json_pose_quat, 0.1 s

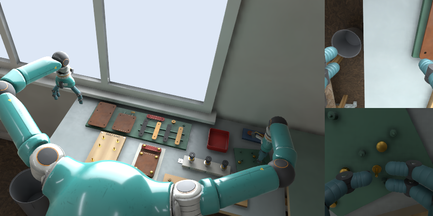R 539 -542 36, -1 -1 -100, 94 -34 -1, 15, tips 0 -17 130, 12 16 131, -12 15 131. L 553 416 132, 0 1 -100, -1 -100 -1, 107, tips 0 63 146, 12 -62 146, -12 -62 146. Base. Camera -372 -207 1158, 69 12 -71, 23 -97 7
{"right": {"position": [0.539, -0.542, 0.036], "rotation": [0.000, -0.820, -0.573, 0.006], "gripper": 0.015, "thumb": [0.000, -0.017, 0.130], "index": [0.012, 0.016, 0.131], "middle": [-0.012, 0.015, 0.131]}, "left": {"position": [0.553, 0.416, 0.132], "rotation": [0.004, -1.000, 0.005, -0.001], "gripper": 0.107, "thumb": [0.000, 0.063, 0.146], "index": [0.012, -0.062, 0.146], "middle": [-0.012, -0.062, 0.146]}, "base": [0.000, 0.000, 0.000]}

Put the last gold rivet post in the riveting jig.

{"right": {"position": [0.539, -0.542, 0.034], "middle": [-0.012, 0.015, 0.130]}, "left": {"gripper": 0.108, "thumb": [0.000, 0.063, 0.145]}}
